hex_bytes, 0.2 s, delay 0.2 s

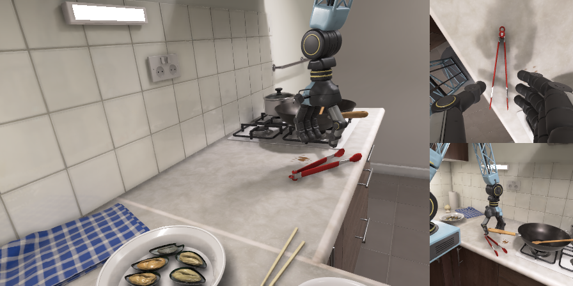R 300 285 810, 0 100 0, -44 0 90, 62, tips 0 -45 176, 30 41 178, 0 41 178, -30 41 178. Camera 390, -4 31 95, 99 12 0

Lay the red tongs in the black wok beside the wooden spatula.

7FA7FE8B680080080097C800800800800800800800800800800800800
